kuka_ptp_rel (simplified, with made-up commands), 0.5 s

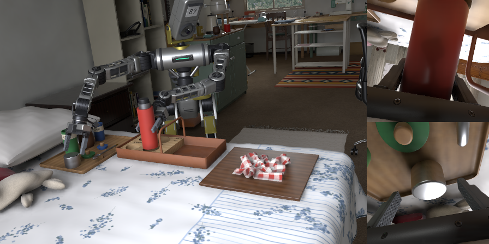R joints 85 54 -104 55 78 -51 45, 600 -525 70, 39 -27 -88, 57 82 0, 102. L joints 68 -8 -85 60 9 -45 69, 613 -187 140, 81 -42 -41, 46 89 0, 70. Torso joints 229. Base. Camera 2136 26 641, -95 -3 -30, 0 99 -11

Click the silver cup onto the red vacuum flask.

R: PTP_REL {A1 -8.03, A2 -11.12, A3 4.95, A4 -23.18, A5 8.33, A6 4.58, A7 -14.44}
L: PTP_REL {A1 0.00, A2 0.03, A3 0.00, A4 0.10, A5 -0.04, A6 -0.07, A7 0.02}
L: GRIP(60.1)
